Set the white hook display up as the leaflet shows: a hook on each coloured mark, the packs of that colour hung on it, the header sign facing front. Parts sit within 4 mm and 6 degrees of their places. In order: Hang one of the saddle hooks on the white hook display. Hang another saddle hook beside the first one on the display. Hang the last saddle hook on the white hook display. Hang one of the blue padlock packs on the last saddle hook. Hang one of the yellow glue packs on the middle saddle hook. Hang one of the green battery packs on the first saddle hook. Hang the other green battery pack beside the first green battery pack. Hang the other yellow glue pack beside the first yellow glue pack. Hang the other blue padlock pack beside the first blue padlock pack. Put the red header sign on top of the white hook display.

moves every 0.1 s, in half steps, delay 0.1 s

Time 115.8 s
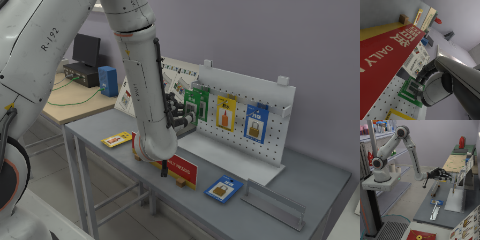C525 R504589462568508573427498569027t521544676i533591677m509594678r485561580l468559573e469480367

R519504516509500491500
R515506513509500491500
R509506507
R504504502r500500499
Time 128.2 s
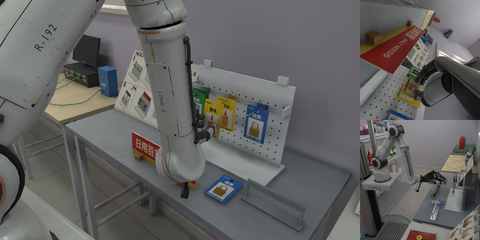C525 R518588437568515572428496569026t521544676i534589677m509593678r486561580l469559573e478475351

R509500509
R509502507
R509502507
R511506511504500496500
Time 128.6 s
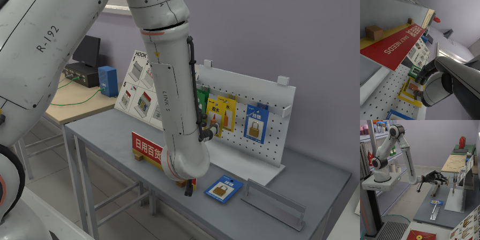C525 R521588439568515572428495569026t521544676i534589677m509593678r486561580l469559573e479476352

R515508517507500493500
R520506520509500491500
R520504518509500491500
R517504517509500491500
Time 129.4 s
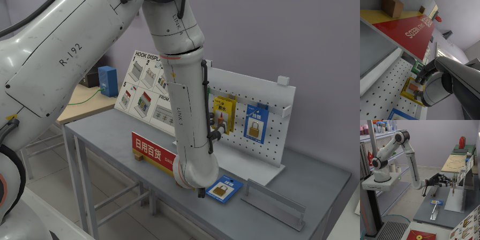C525 R527591446569501573428496569026t521544676i534589677m509593678r486561580l469559573e486486359

R500500500t501497500i500506500m499502499r500497509l502497508
Rt501490501i500511501m500506500r500498507l501498506
Rt500488501m500507501r500498510l501498508
Rt500492501l500499506
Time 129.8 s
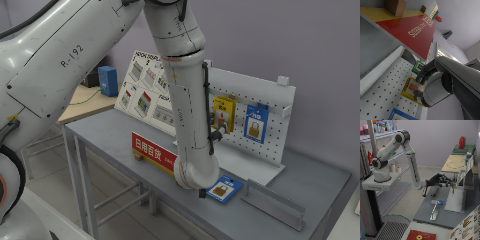C525 R527591447569501573428496569038t522537676i534597678m509597677r486558588l470556579e486487359

Rm500502500r500499504l501499503
Rr500500501l500500501
hold
Rt500501500
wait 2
R478498476t500497500i500503500m500502500
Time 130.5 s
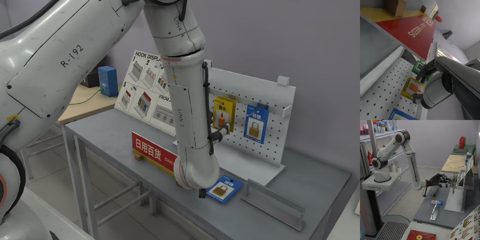C525 R527591447569501573428496569046t521533677i533600678m509601678r486557593l470555584e486486359

R462498457498500502500
R472500456489498511500t500498500
R493504466477498518500
R505510465472498522500
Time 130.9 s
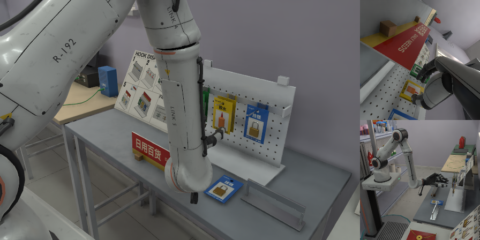C525 R522592438568512573427497568051t521530677i534602678m509603678r486557593l470555584e483480353

R509514459470498527500
R511514459470498527500
R513514461470498527500
R513512465470500527500
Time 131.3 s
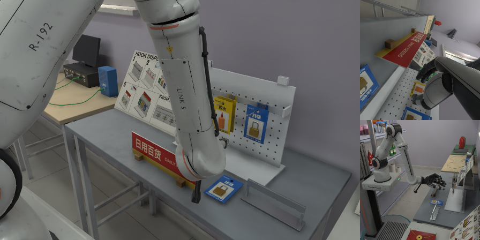C525 R524597429561540568426498568051t521530677i534602678m509603678r486557593l470555584e479472343

R512508471470500525500
R510504479470498525500
R509502485470498527500
R507500491468500527500
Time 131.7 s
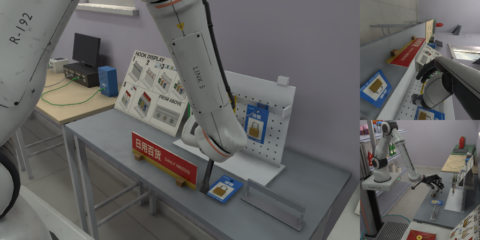C525 R526601424550565558426498567051t521530677i534602678m509603678r486557593l470555584e475467339

R507498493468500525500
R505500492470500525500
R507504489470500527500
R507510483470498527500
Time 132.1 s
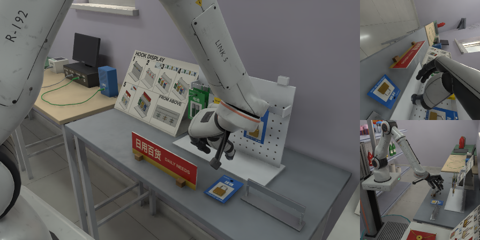C525 R527602421536584540425500567051t521530677i533602678m509603678r486557593l470555584e474468340

R508516475472498524500
R509518469472500524500
R509522467470500525500
R507524469470498525500
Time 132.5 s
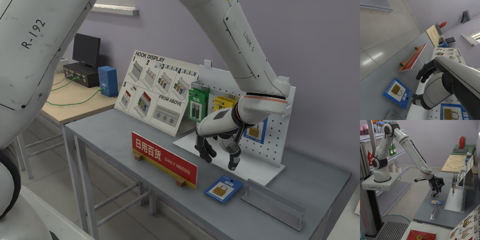C525 R528607414518596521425500566051t521530677i533602678m509603678r486557593l470555584e481473343

R508522471472498524500
R506516479476500520500
R505514490479500516500
R500518496489500509500
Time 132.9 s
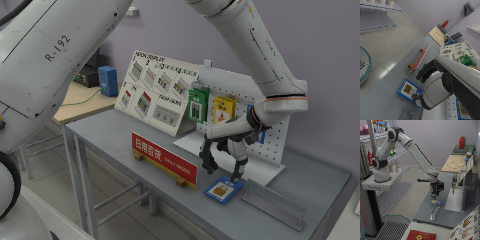C525 R529612409502600502424500565051t521530677i533602678m509603678r486557593l470555584e489481348

R498524498496500504500
R498516498
hold
R498498500
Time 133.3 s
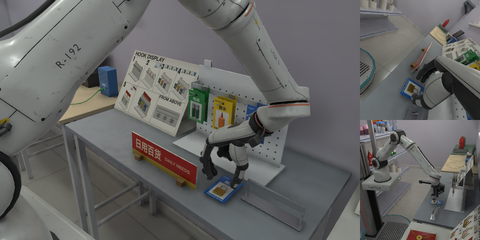C525 R529615408500600500424500565051t521530677i533602678m509603678r486557593l470555584e491484349

hold
hold
hold
R498502500
R498506500
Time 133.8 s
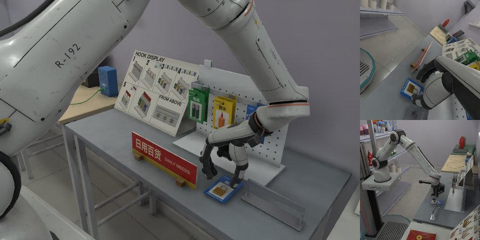C525 R529616409500600501424500565051t521530677i533602678m509603678r486557593l470555584e491484349

R498516500
R500524500
R500524500
R498520500
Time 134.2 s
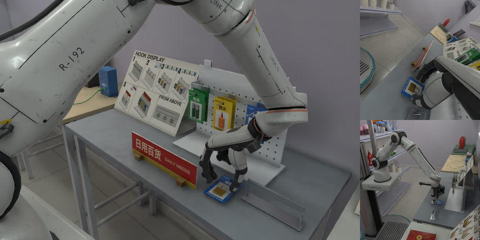C525 R529620409500600500424500565051t521530677i533602678m509603678r486557593l470555584e492487350

hold
hold
R500498498
Rt500504500i500497500m500498500
Rt500506500i500495500m500495500
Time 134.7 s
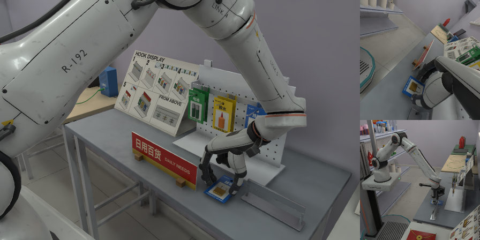C525 R529622409500600501424500565050t521531677i533602678m509603678r486557593l470555584e493487351

Rt500506500i500495500
Rt500505500i500495500m500495500
Rt500499500i500499500m500495500
Rt500501500i500499500m501500500
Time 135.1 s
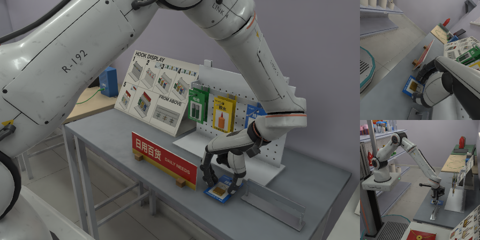C525 R529622409500600501424500565040t521536677i534597678m509597678r486557593l470555584e493487351

Rt500508498i500496499m500499499r500500499l501500499
Rr500500497l501501497
R498500498498500500500m500497499r500500496
R498500500r500501496l500501497
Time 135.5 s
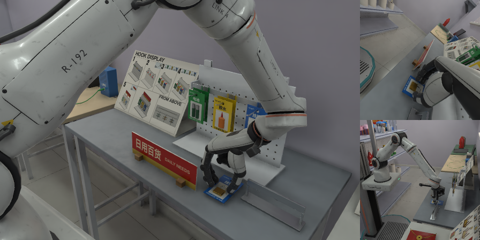C525 R529621409500600500424500565034t521540676i534595678m509596677r486557590l470556582e493487351

R498500500m500498500
R498500498i499498500
Rt500504500i499497500m500498500r499500499l500500499
R498500498t501504499r499500498l500500498
Rt501505499i500496499m500497499r500501497
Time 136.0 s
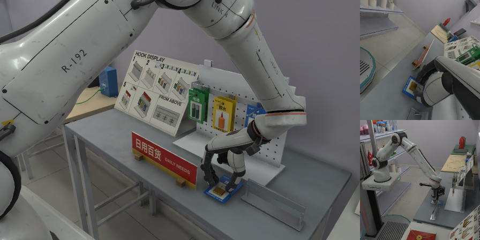C525 R529621409500600500424500565029t521543676i533593678m509594677r486558587l469557579e493487351

R498498498t501506499m500497499l501501498
Rt501507499i500496499m499496499r500501498l501501498
Rt501508498r499501498l500501498
Rt501509497i500497499r499501498
R500498498t501510497m500495498r500501498l500500498
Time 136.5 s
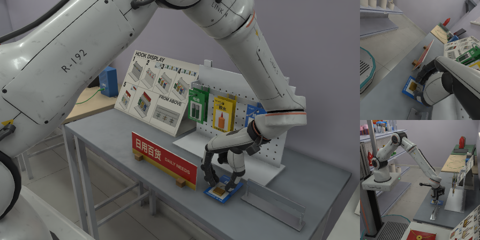C525 R529621409500600500424500565027t521544676i533590677m509594677r486559584l469558576e493487351

Rt501511497i499496499m500494498r500501498l501500498
R498496498t502512497r500501498l501501498
Ri499495499m500493498r500501498
hold
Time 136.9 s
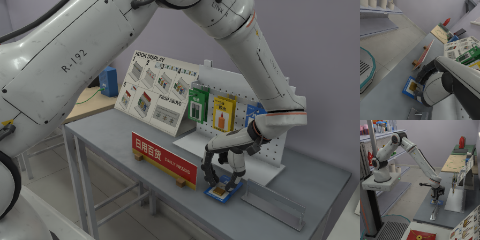C525 R529621409500600500424500565027t521544675i533590677m509594678r486560582l469559574e492487351

R500498500t502512497r500501498l500500499
hold
hold
R498478498502500498500
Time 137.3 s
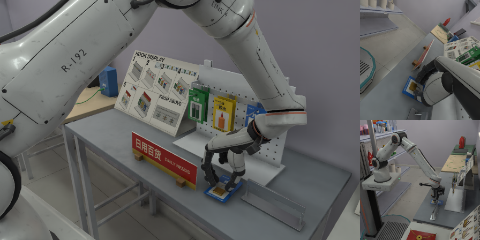C525 R529621409500600500424500565026t521544675i533590677m509594678r486561580l469559573e493487351

R498454498506500496500
R498430496513500489500
R496420494519500484500
R496422494522502480500
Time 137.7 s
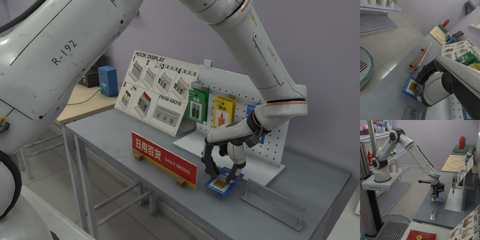C525 R529610409506600507424500565026t521544675i533590677m509594678r486561580l469559573e484476345

R496430494526502478500
R496442496528502478500
R498454496526502478500
R498466496526500478500
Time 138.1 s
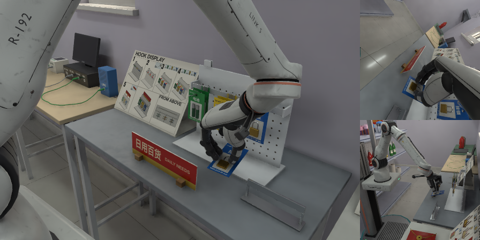C525 R529595409524594526425500566026t521544676i533590677m509594678r486561580l469559573e472465335

R498474496526500478500
R498484496526502478500
R496490494528502478500
R496496494528500476500
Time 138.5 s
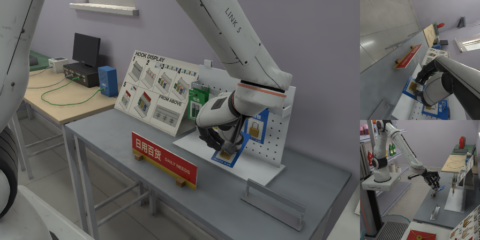C525 R530590410540581543426500568026t521544676i533590677m509594678r486561580l469559573e466461330

R496500494526500476500
R496504496526502476500
R496504496528502476500
R500502498528500476500
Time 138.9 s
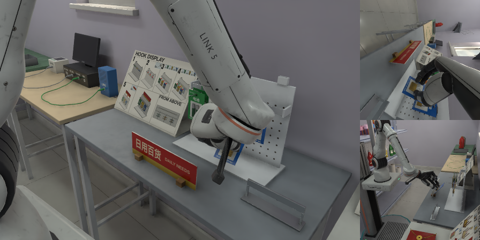C525 R530589410554562557427499569026t521544676i533590677m509594678r486561580l469559573e468461328

R502500502528500476500
R502500504528502476500
R504500506528502476500
R509502507526500478500
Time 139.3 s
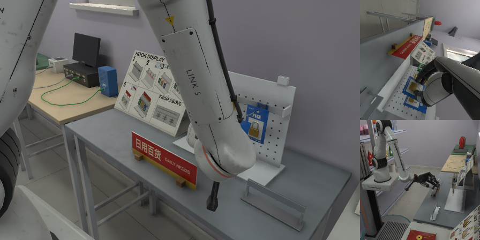C525 R531588411564538567428498569026t521544676i533590677m509594678r486561580l469559573e477466331

R509504509524500478500
R507502509520500480500
R507502509515500487500
R513500515509500493500
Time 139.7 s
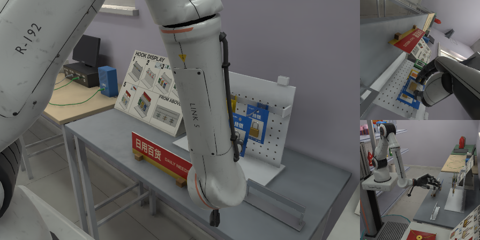C525 R533587413568516571428497570026t521544676i533590677m509594678r486561580l469559573e487474334

R516500519
R509498513
R502498504
hold
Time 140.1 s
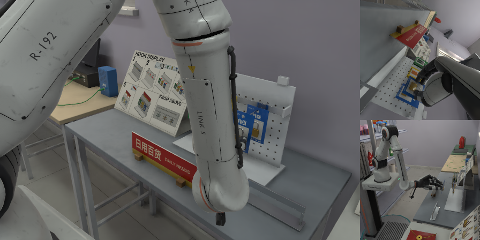C525 R536587416569513572428497570026t521544676i533590677m509594678r486561580l469559573e488476336

hold
hold
R504498504
R511498507500498502500
R511498509
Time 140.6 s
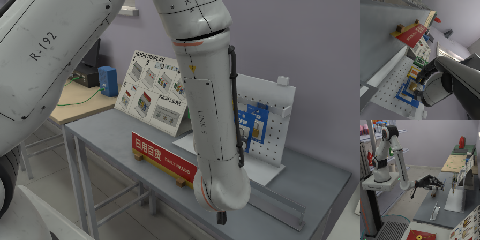C525 R537587417568514572428496569026t521544676i533590677m509594678r486561580l469559573e489476336

R509498507
R507498509
R509500509
R509502507
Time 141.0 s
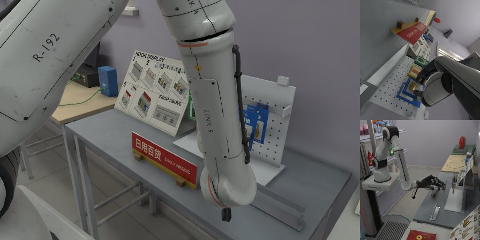C525 R540588420568514572428496569026t521544676i533590677m509594678r486561580l469559573e489477337

R509502509
R511504513504500498500
R513508517507500493500
R518506519509500491500
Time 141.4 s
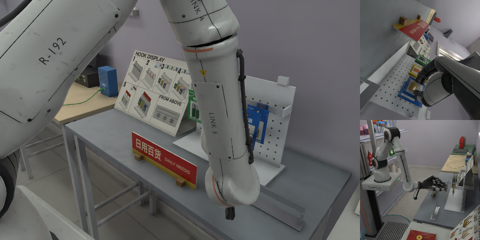C525 R543589423568510572428496569026t521544676i533590677m509594678r486561580l469559573e492481340

R520504518509500491500
R517504517509500491500
R513506515507500491500
R507506509
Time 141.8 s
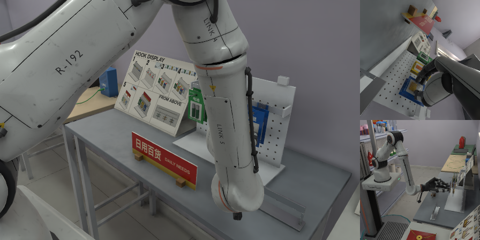C525 R547590427568502573427496568026t521544676i533590677m509594678r486561580l469559573e497487343

R502504504502500498500
Rt502507498i500499499m500496498r500499502l501499502
Rt501496500i500505500m500502499r500495505l502496504
Rt501489501i501509501m500505500r500497511l501497510
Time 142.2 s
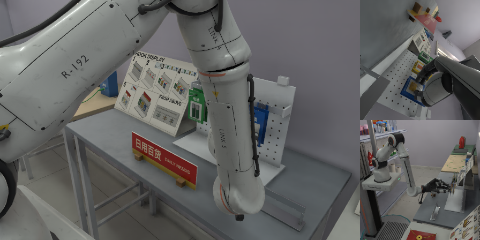C525 R547591428568500573427496568027t521544675i533591677m509595677r486559582l470557575e498488344

Rt500488501i501509501m500506500r500498510
Rm500504501l500500506
Rr500500503
hold
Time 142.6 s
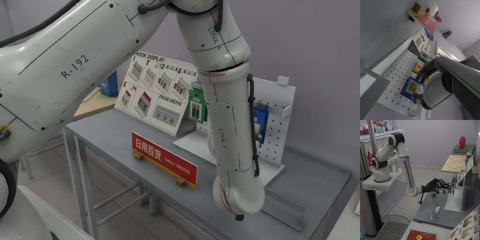C525 R547591428568501573427496568046t521532676i534600678m509600678r486557593l470555584e497488344

Rl500500501
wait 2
R480500478t500505500i500495500m500494499
R463500461500502500500t500511500i500489500m500488499
R462498473501512508500t500511500i500489500m500489500
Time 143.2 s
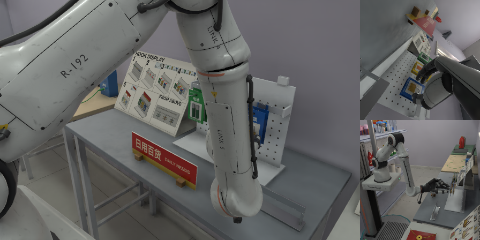C525 R543591423569501573428496569035t521538676i534595678m509594677r486557593l469555585e497487342

R472498498499524516500t501502500i499499500m500499500l501500499
R469500515499530518500t501507498i499497499m500497499r500500497l501501497
R462502521499530518500t500502500i500498500m500499500r500500501l501500500
R458504524499530518500t500502500i500497500m500497500r499500500l500500501
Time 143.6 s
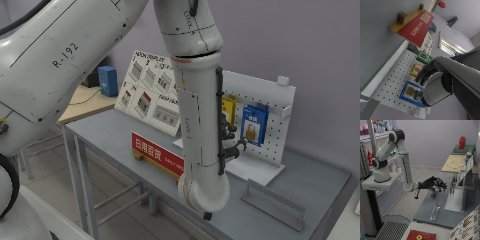C525 R537592425581511558444488582021t522546675i533588678m509588677r486557592l470556583e488482349

R456506526499532518500t500507499i499495499m499495499r500501497l500501498
R456506528498532520500t500498500i500501500m499500500r500500501l500500501
R456506528498530520500t500503500i500498500m500499500r501500500l501500500
R458504526499530518500t499496501i501502501m501503501r500500503l500500502
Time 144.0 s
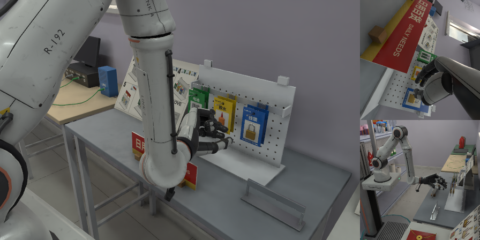C525 R529594430589525537467483593019t522547676i533587678m508587677r486557593l470556584e472477360

R460504523499530518500l500500501
R459500519500530520500
R459498513500530520500
R457494510498530520500
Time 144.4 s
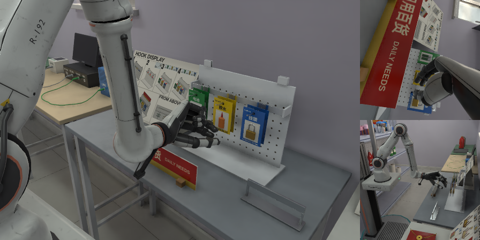C525 R521596433591539516492480598022t521545676i534588678m509588678r486557594l470556585e456473365

R452494508498530520500
R448494506500530520500
R446494506500530520500
R445496509498530520500
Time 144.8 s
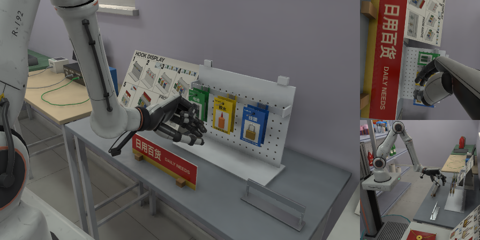C525 R510596433585552495517482597022t521545676i534588678m509588678r486557594l470556585e444469363

R445496511498530520500
R445498511498530520500
R447498510498530520500
R449498510498530520500
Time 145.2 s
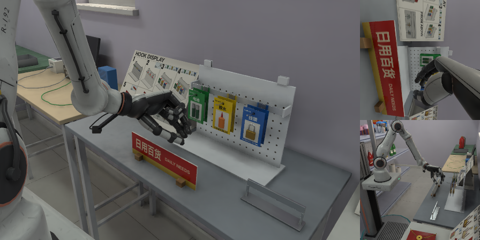C525 R497597435573564475541488590022t521545676i534588678m509588678r486557594l470556585e436468363

R451498510500530520500
R457500510500530520500
R463502509498528520500
R474502506498524518500
